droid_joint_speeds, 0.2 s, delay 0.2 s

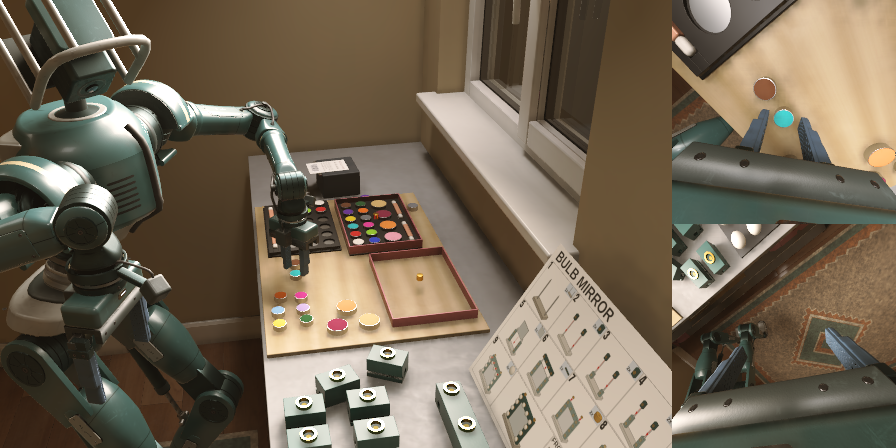R joints 25 100 -5 111 -73 105 -159, 322 -451 319, 0 0 -100, 0 -100 0, 110. L joints 58 60 -81 122 -114 83 -54, 348 236 40, -1 1 -100, 90 -44 -1, 42. Torso joints 371. Base. Camera 754 -1053 878, -20 86 -48, 98 21 -3

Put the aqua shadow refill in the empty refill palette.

[0.00, 0.00, 0.00, 0.00, 0.00, 0.00, 0.00, 0.00, -0.02, -0.01, -0.02, -0.02, -0.02, -0.02, -0.01, 0.77, 0.000, 0.000, 0.000, 0.00]
